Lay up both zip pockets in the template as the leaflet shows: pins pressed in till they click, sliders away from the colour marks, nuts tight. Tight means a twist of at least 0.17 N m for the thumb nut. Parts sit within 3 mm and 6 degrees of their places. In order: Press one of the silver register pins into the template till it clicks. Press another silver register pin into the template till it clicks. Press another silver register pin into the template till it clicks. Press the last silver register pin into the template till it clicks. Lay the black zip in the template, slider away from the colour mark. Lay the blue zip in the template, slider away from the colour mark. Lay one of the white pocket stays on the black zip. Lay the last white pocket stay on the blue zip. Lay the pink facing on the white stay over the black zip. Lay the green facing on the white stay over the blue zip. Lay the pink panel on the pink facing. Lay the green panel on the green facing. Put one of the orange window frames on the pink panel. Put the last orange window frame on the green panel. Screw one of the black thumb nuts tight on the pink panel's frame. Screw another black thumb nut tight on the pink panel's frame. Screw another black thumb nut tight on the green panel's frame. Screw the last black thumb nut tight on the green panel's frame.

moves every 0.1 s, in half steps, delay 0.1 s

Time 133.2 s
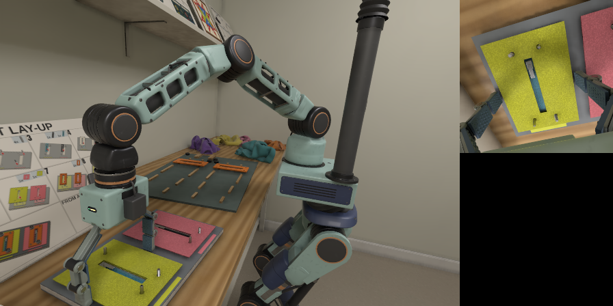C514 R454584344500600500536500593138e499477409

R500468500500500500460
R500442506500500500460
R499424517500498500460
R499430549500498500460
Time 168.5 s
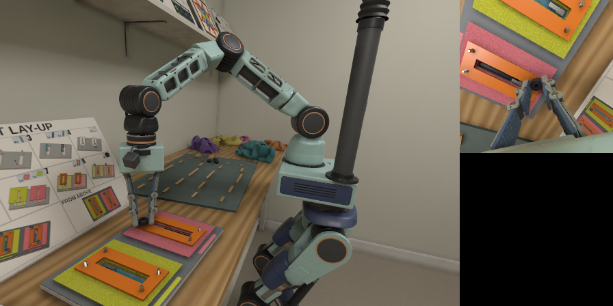C514 R451576381500600500404500472023e494466447

R502504499501610497500
R503504501501610497500
R502504499499608498500
R502504499499608498500
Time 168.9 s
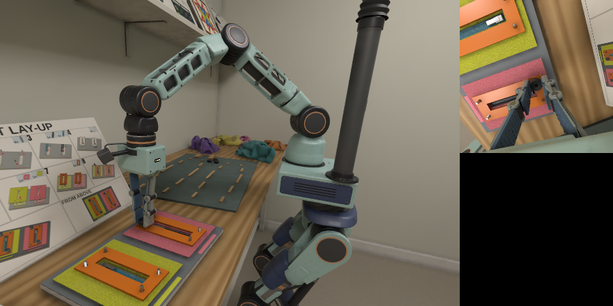C514 R451576381500600500415500552023e498462441

R504504499501610497500
R504504499501610497500e514490474
R504504499499612498500
R504504499499612498500
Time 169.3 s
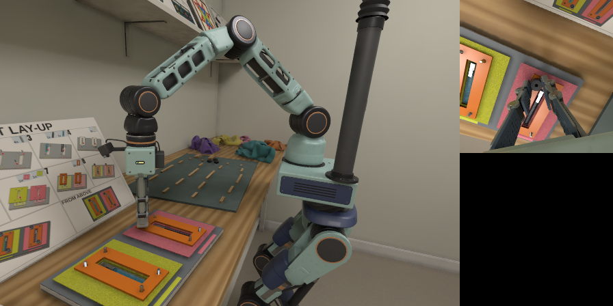C514 R451576382500600500480500598023e502458435

R504506499499610498500
R504506499499608498500
R504506499499608498500
R504506499499610498500
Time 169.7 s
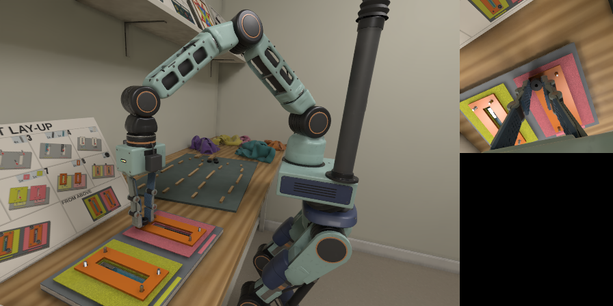C514 R451575382500600500560500580023e506456428

R504506499501608497500
R504506499501610497500
R503506497502610499500e514500472
R503506497502610499500
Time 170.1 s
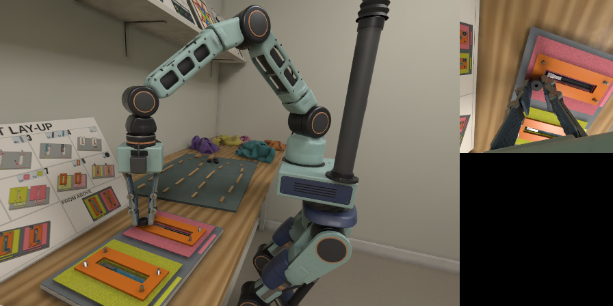C514 R451575382500600500600500509023e510455422

R504506499499608498500
R504506499499604498500
R504508499502588499500e525506454
R504508499502568499500e528508446
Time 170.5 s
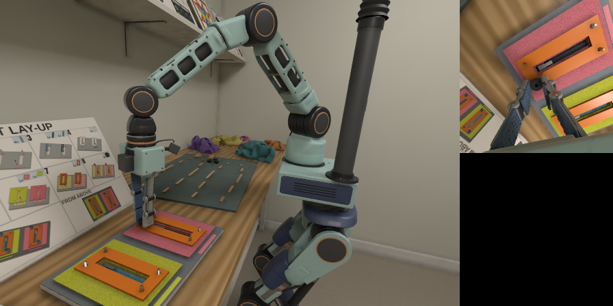C514 R451575382500600500575500434023e513455416

R504508501501558497500e533516436
R504508501501550497514e540524423
R504508499502528499513e531522441
Re516514471
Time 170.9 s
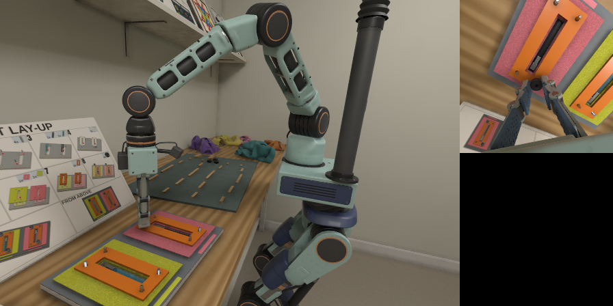C514 R451575382500600499537499407023e520457403

hold
hold
hold
hold
